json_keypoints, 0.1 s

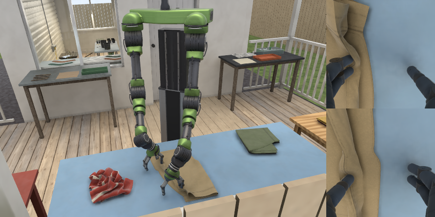R 433 70 828, 0 0 -100, 81 -59 0, 95, tips 0 -57 146, 12 55 147, -12 55 147. L 581 264 829, 0 0 -100, 81 -59 0, 95, tips 0 57 145, 12 -56 147, -12 -56 147. Base. Camera 1485 671 1857, -80 -39 -45, -42 91 -4
{"right": {"points": [432.9, 70.5, 947.7, 386.7, 104.5, 827.7, 479.3, 36.5, 827.8], "thumb": [0.0, -56.7, 145.7], "index": [11.5, 55.3, 146.7], "middle": [-11.5, 55.3, 146.9]}, "left": {"points": [580.6, 263.9, 949.1, 627.0, 230.2, 828.9, 534.1, 298.5, 829.2], "thumb": [0.0, 56.5, 145.5], "index": [11.5, -55.7, 146.7], "middle": [-11.5, -55.9, 146.5]}, "base": [0.0, 0.0, 0.000]}

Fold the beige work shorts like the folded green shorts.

{"right": {"points": [433.1, 70.5, 947.7, 386.9, 104.4, 827.6, 479.6, 36.4, 827.8], "thumb": [0.0, -56.0, 145.6], "index": [11.5, 55.2, 146.7], "middle": [-11.5, 55.2, 146.8]}, "left": {"points": [580.6, 264.1, 948.7, 626.9, 230.4, 828.6, 534.6, 298.4, 828.7], "thumb": [0.0, 56.3, 145.4], "index": [11.5, -55.1, 146.6], "middle": [-11.5, -54.1, 146.5]}, "base": [0.2, -0.1, 0.000]}
